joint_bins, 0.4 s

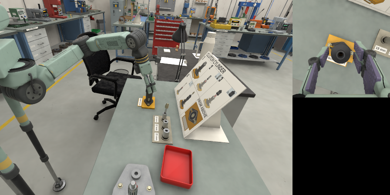R joints -49 104 72 103 87 92 -52, 765 -51 108, 32 -3 -95, -10 -100 0, 54. Torso joints 589. Camera 479 -664 485, 34 76 -55, 93 -36 6

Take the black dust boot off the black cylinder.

128 128 128 128 128 128 128 31 128
